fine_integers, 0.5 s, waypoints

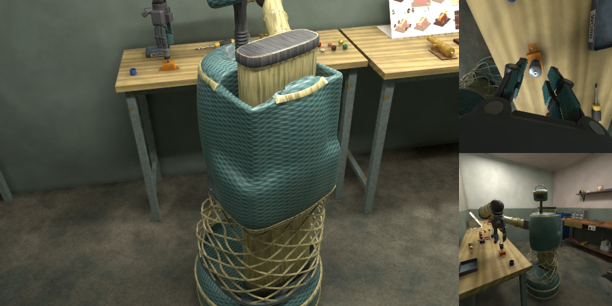R 671 -24 979, 0 0 -100, 54 -84 0, 42. Base. Camera -1001 741 1631, 69 -44 -57, -57 -82 -6
67096,-2356,97912,30137,8860,58,4172,0,0,0

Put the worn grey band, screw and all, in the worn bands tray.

67123,-2378,95136,30125,8885,65,4172,0,1,3
